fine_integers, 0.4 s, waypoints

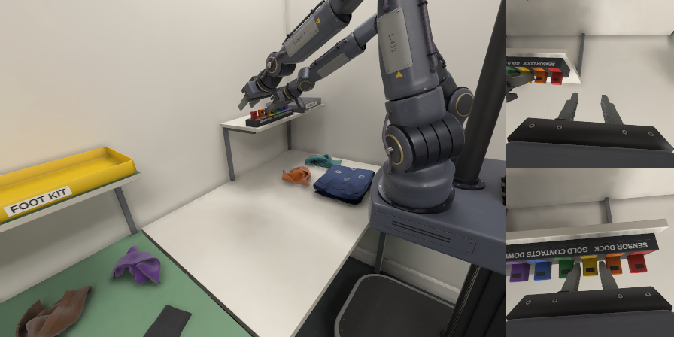R 670 -43 373, 83 1 -55, -1 100 0, 34. L 619 153 430, 81 -10 -57, 13 99 0, 43. Base. Camera -5 784 563, 65 -65 -41, -73 -67 -9
67027,-4291,37251,-92,21577,56,3374,61929,15336,43015,1388,21788,-725,4273,0,0,0

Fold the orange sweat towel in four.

64108,-4295,38929,-138,21574,83,3374,61924,15336,43019,1387,21788,-725,4273,0,0,0
